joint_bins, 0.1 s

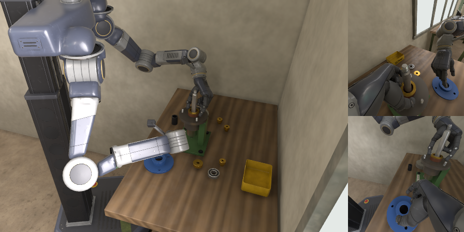R joints 90 42 -103 100 87 -81 -37, 300 -158 80, -45 26 -85, 50 87 0, 44, tips 15 6 124, 15 87 125, 7 43 74, -10 40 66, -22 39 59. L joints 23 47 -57 81 74 -76 -6, 461 -34 173, -41 -29 -87, -59 81 1, 38, tips 15 -11 124, 15 -83 125, 6 -43 74, -10 -40 66, -21 -39 59. Torso joints 581. Base. Camera 248 -970 821, 11 81 -58, 99 -12 2

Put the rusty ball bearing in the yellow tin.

128 128 128 128 128 128 128 117 128 128 128 128 128 128 128 128 128 128 128 128 128 128 128 128 128 128 128 128 128 128 87 128 123 128 128 132 129 128 128 128 128 128 128 128 128 128 128 128 128 128
